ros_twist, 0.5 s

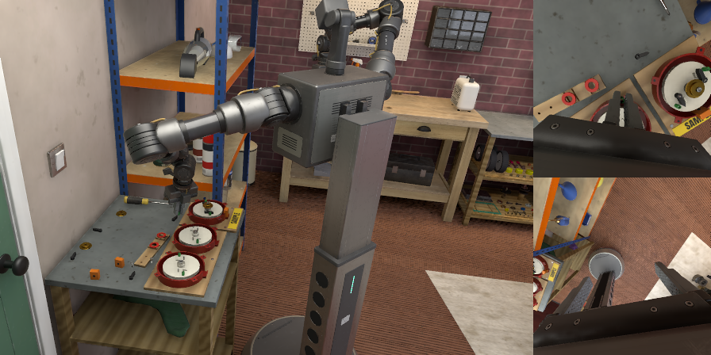R 410 -343 452, 0 0 -100, 0 -100 0, 110. L 348 420 102, 26 -1 -97, -4 -100 0, 8. Base. Camera -910 1109 949, 67 -60 -44, -63 -77 7

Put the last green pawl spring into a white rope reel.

right_twist: {linear: {x: 0.000, y: 0.000, z: 0.000}, angular: {x: 0.00, y: 0.00, z: 0.00}}
right_gripper: {position: 0.110}
left_twist: {linear: {x: -0.071, y: -0.055, z: -0.017}, angular: {x: -0.01, y: 0.01, z: -0.10}}
left_gripper: {position: 0.006}
cmd_vel: {linear: {x: 0.000, y: 0.000}, angular: {z: 0.000}}
